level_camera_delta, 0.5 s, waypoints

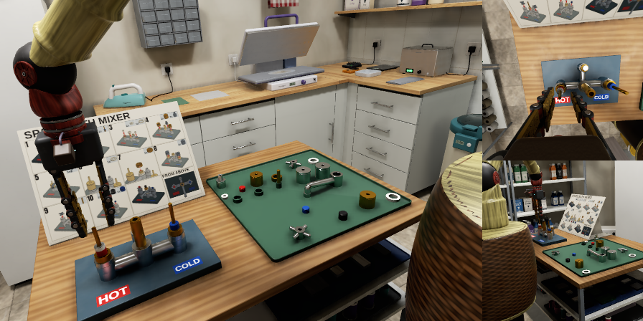R -304 329 486, -1 100 0, 90 1 43, 37. Base. Camera 486, -3 42 91, 100 7 0

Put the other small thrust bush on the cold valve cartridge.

R541483555500539499511 B500500500
